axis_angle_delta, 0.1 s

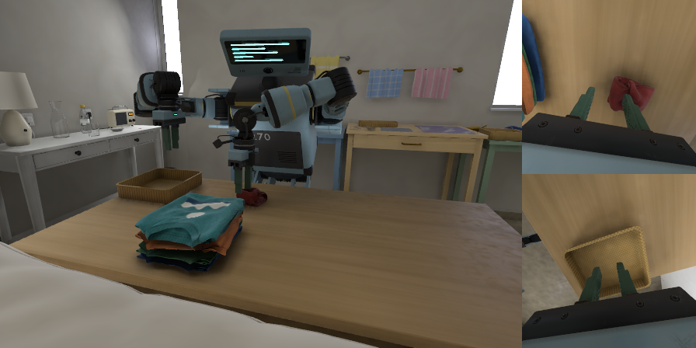R 517 -244 174, 0 -1 -100, 100 -10 0, 28. L 561 31 65, 6 -1 -100, -99 14 -6, 50. Base. Camera 1383 343 354, -92 -28 -27, -29 96 0

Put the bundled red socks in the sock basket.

right position: 0.0 0.0 0.0; rotation: 0.00 0.00 -1.00 0.5
left position: 0.0 0.1 0.3
